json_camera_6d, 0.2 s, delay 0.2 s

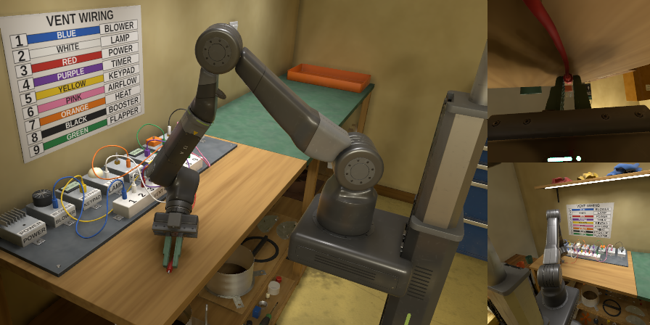R -180 245 1024, -6 87 -49, 100 7 0, 12. Base. Camera 695, 7 -90 -43
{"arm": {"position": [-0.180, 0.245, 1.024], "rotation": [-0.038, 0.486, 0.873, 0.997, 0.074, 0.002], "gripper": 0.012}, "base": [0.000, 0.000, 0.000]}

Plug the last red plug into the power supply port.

{"arm": {"position": [-0.185, 0.212, 1.011], "rotation": [-0.071, 0.451, 0.889, 0.996, 0.085, 0.036], "gripper": 0.000}, "base": [0.000, 0.000, 0.000]}
